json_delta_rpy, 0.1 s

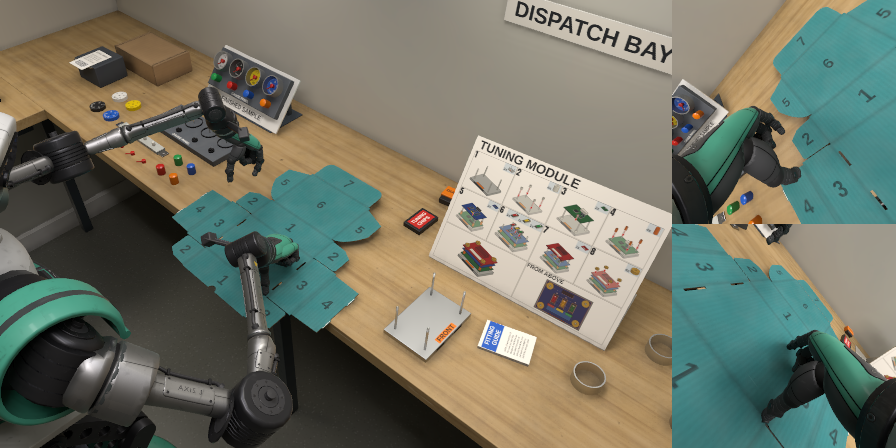R 527 -80 894, 10 0 -99, 93 36 9, 73, tips 14 -13 123, 15 105 124, 6 44 74, -10 40 66, -22 39 60. L 645 159 976, -26 6 -96, -96 9 26, 39, tips 15 -10 124, 15 -84 125, 6 -43 74, -10 -41 66, -22 -39 60. Base. Camera -51 -802 1886, 54 50 -68, 68 -74 0

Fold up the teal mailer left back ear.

{"right": {"position": {"x": -0.4, "y": -0.1, "z": 0.7}, "rotation": {"roll": -0.2, "pitch": -2.1, "yaw": 0.0}, "grip": 0.74}}
